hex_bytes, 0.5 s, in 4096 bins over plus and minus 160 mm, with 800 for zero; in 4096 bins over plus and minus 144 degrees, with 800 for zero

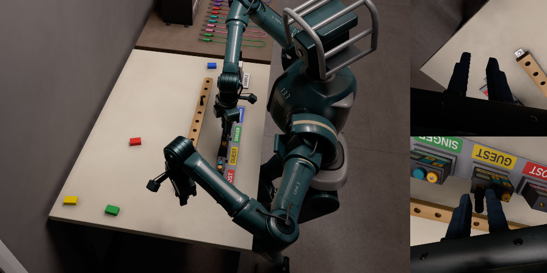R 85 1002 931, 1 100 0, 33 0 -94, 20. L -59 940 599, -1 100 0, -42 -1 91, 23. Base. Camera 1995, 1 75 66, 100 -1 0

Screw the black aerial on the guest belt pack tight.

801809801805803477D23800800800800800800CB7800800800
